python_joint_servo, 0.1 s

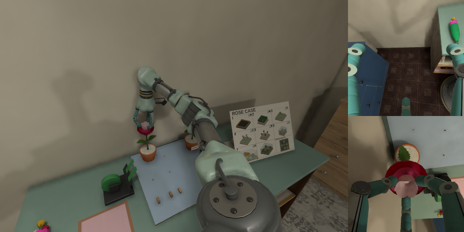R joints 70 62 -44 64 122 -133 -63, 509 -572 238, 9 6 -99, -30 95 3, 37, tips 0 -25 146, 23 13 146, -24 14 146. L joints -5 66 65 133 -125 124 -106, 334 434 402, 73 -24 -64, -15 -97 19, 142, tips 0 82 147, 71 -41 147, -71 -41 147. Torso joints 468. Base. Head -61 31. Camera 68 -79 668, 42 -75 -51, -87 -49 0
right.servo_j([1.219, 1.089, -0.767, 1.118, 2.121, -2.320, -1.103])
right.gripper.move(0.037)
right.move_thumb(0.000, -0.025, 0.146)
right.move_index(0.023, 0.013, 0.146)
right.move_middle(-0.024, 0.014, 0.146)
left.servo_j([-0.092, 1.155, 1.140, 2.324, -2.181, 2.171, -1.849])
left.gripper.move(0.142)
left.move_thumb(0.000, 0.082, 0.147)
left.move_index(0.071, -0.041, 0.147)
left.move_middle(-0.071, -0.041, 0.147)
torso.move(0.468)
base.move(0.000, 0.000, 0.000)
head.move(-1.058, 0.534)

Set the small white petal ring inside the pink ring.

right.servo_j([1.219, 1.089, -0.768, 1.117, 2.121, -2.321, -1.103])
right.gripper.move(0.038)
right.move_thumb(0.000, -0.026, 0.146)
right.move_index(0.024, 0.014, 0.146)
right.move_middle(-0.025, 0.015, 0.146)
